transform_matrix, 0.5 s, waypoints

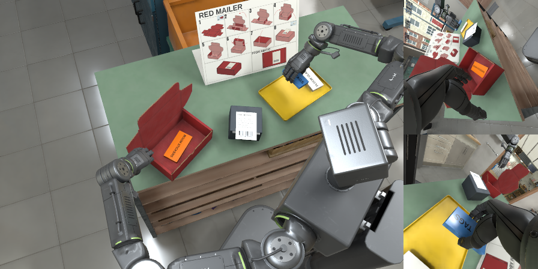R 321 -469 104, 0 0 -100, 30 96 0, 43, tips 13 9 105, 18 65 105, 3 65 105, -11 65 102, -23 73 92. L 548 186 160, 26 -2 -97, 16 99 3, 72, tips 13 3 104, 18 -81 105, 3 -82 105, -11 -82 102, -23 -82 89. Base. Camera 166 423 1246, 24 -37 -90, -81 -58 2
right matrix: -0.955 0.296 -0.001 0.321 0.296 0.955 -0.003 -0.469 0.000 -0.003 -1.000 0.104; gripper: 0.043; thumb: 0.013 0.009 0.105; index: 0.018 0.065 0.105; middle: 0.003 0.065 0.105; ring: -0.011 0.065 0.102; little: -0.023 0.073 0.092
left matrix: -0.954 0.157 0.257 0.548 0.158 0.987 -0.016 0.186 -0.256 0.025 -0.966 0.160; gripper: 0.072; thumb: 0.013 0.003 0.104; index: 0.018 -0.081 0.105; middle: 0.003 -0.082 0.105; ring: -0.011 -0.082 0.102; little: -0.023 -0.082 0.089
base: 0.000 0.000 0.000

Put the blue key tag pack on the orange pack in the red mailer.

right matrix: -0.595 0.804 -0.007 0.428 0.804 0.595 -0.001 -0.310 0.003 -0.007 -1.000 0.115; gripper: 0.029; thumb: 0.013 0.024 0.102; index: 0.018 0.056 0.104; middle: 0.003 0.061 0.104; ring: -0.011 0.063 0.101; little: -0.023 0.075 0.091
left matrix: -0.954 0.157 0.256 0.550 0.158 0.987 -0.017 0.187 -0.255 0.025 -0.967 0.159; index: 0.017 -0.081 0.105; middle: 0.003 -0.081 0.105
